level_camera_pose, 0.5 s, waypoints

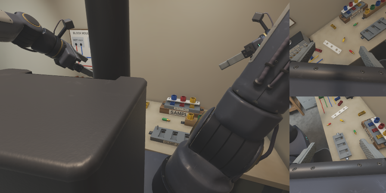R 299 101 560, -68 62 39, 56 9 83, 110. L -215 123 595, 50 56 65, 55 37 -75, 110. Base. Camera 491, 1 38 92, 100 -2 0
R575525390432562539556509583110 L446531399550556565555537425110 B500500500

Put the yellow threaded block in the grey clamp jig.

R574525390432562539556509583110 L446531399551556565555537425110 B538611500
